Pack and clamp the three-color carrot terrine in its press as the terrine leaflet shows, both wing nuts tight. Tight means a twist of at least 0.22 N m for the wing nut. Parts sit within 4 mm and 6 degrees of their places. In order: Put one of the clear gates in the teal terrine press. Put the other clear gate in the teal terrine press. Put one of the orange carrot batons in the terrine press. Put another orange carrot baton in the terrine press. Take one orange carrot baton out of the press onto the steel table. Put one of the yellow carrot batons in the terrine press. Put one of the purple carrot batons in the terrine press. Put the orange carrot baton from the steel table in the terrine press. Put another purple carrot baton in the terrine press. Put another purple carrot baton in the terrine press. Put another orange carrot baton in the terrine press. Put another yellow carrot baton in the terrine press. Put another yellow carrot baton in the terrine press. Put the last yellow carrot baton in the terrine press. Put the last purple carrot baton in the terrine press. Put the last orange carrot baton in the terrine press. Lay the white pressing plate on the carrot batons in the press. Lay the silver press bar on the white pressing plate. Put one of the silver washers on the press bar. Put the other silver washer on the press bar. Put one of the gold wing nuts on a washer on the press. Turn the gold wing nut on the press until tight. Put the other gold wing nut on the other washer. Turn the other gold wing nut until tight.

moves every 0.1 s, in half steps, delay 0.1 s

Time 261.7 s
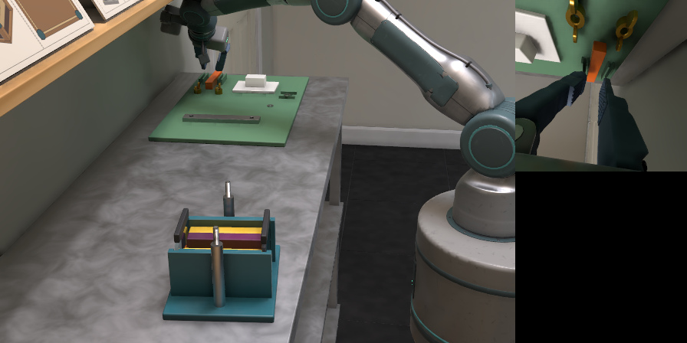C524 R464624704499573568403484516025e542563605

R525514530497502482500
R522514527498504483500
R518514522498504486500
R513514510
R506512499
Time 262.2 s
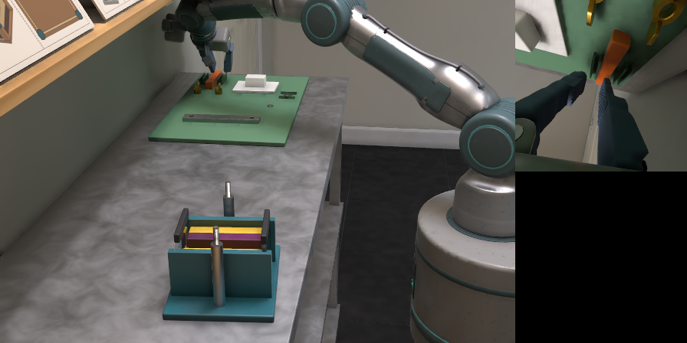C524 R469628712511575565402499519025e538575612

R500504487
R497504478
R496504473
R496504473
R497502475
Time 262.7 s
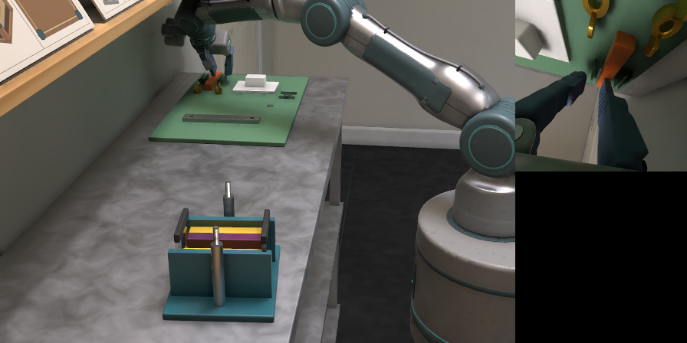C524 R469630709512574566402499519025e538573610

R499502476
R499496482
R497488488
R494482485502500504500
R490480477503500510500
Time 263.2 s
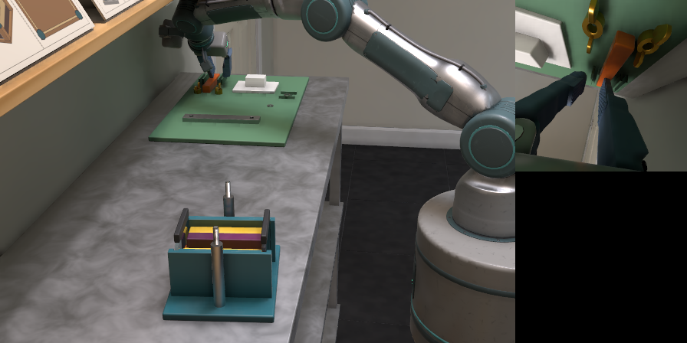C524 R468629705512575566402499519025e538570608

R486478466503500515500
R480480461502500520500
R480482464503500518500
R487486472503500512500
R494492485501500508500
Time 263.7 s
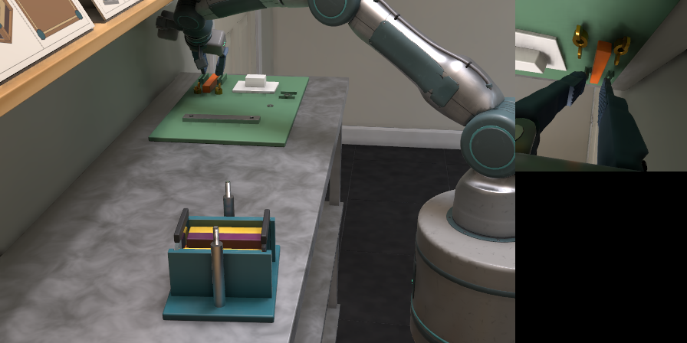C524 R463625697502574568403485519025e541561602

hold
hold
hold
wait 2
R504496498
hold
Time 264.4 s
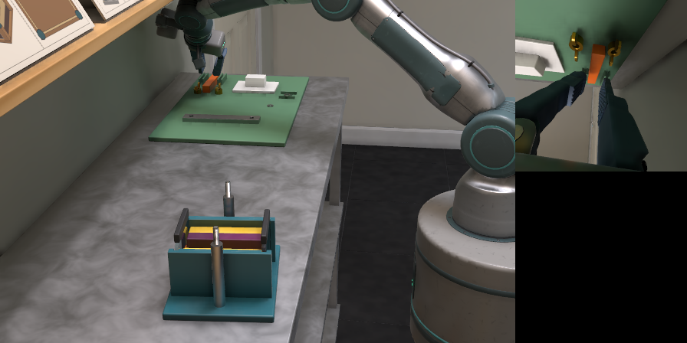C524 R462624695500573568404482519025e542559601

hold
hold
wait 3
R503506510
R504516521501498498500
R506526528
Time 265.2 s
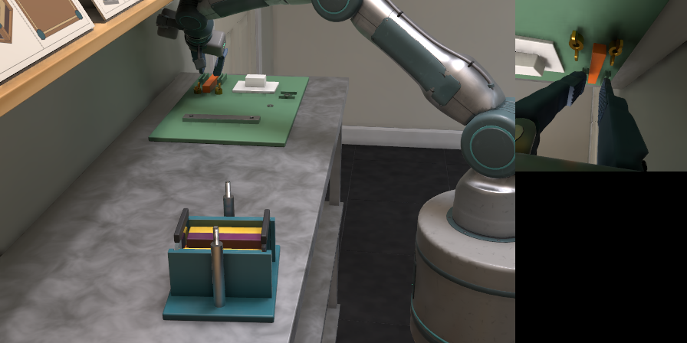C524 R463625697500573568403482519025e542559601

R508528529
R506524525
R503518518
R504508508
hold
